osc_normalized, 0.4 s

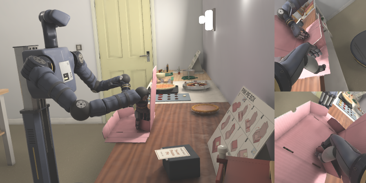R 526 -49 817, -10 -10 -99, -8 99 -9, 0, tips 19 33 123, 21 49 125, 5 42 123, -12 45 120, -28 49 109. L 396 199 832, 4 -6 -100, -24 97 -6, 40, tips 15 -20 124, 21 -74 125, 4 -74 125, -12 -75 122, -27 -77 109. Base. Camera 798 -1355 1298, -20 96 -21, 98 19 -7

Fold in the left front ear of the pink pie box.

[0.000, 0.000, 0.000, 0.000, 0.000, 0.000, 1.00, 0.000, 0.000, 0.000, 0.000, 0.000, 0.000, 0.000, 0.000, 0.000, 0.000, 0.000, 0.000, 0.000, 0.000, 0.000, 0.179, -0.394, 0.003, -0.008, 0.029, -0.215, 0.17, 0.000, 0.000, 0.000, 0.000, 0.000, 0.000, 0.000, 0.000, 0.000, 0.000, 0.000, 0.000, 0.000, 0.000, 0.000, 0.000, 0.000, 0.000]
